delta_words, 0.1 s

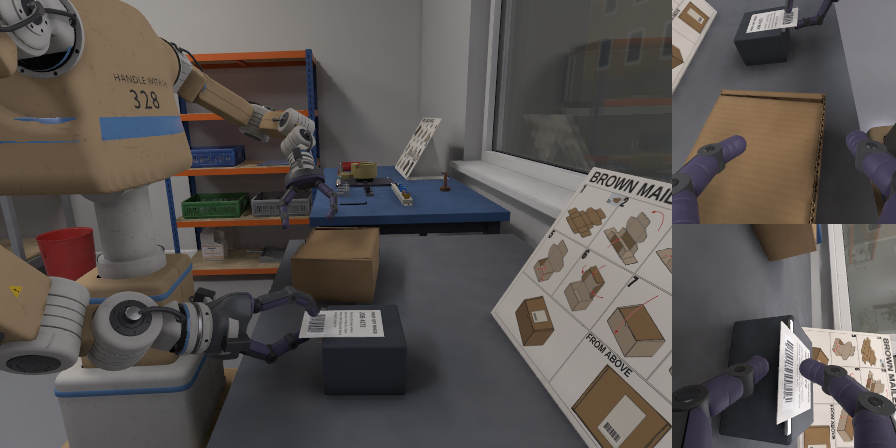R -53 287 527, 77 29 56, 36 -93 -1, 24, tips 0 -20 146, 0 20 146. L -59 216 860, 16 61 -77, -98 16 -8, 80, tips 0 58 146, 0 -38 147. Base. Camera 364, -1 26 97, 100 3 0

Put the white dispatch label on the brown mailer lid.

R right 0 close 7t500505500i500495500 L right 0t500500500i500500500 B500500500
